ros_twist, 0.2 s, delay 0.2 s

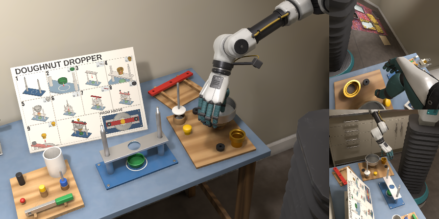R 319 -337 152, 0 0 -100, 40 92 0, 67, tips 15 6 125, 21 88 126, 4 88 125, -12 89 122, -28 90 109. Base. Camera 396 665 1000, 7 -77 -63, -100 -5 -5

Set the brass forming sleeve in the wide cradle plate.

twist: {linear: {x: 0.000, y: 0.002, z: -0.023}, angular: {x: -0.01, y: 0.00, z: 0.03}}
gripper: {position: 0.067}
thumb: {thumb_x: 0.000, thumb_y: 0.000, thumb_z: 0.000}
index: {index_x: 0.000, index_y: 0.000, index_z: 0.000}
middle: {middle_x: 0.000, middle_y: 0.000, middle_z: 0.000}
ring: {ring_x: 0.000, ring_y: 0.000, ring_z: 0.000}
little: {little_x: 0.000, little_y: 0.000, little_z: 0.000}
cmd_vel: {linear: {x: 0.000, y: 0.000}, angular: {z: 0.00}}
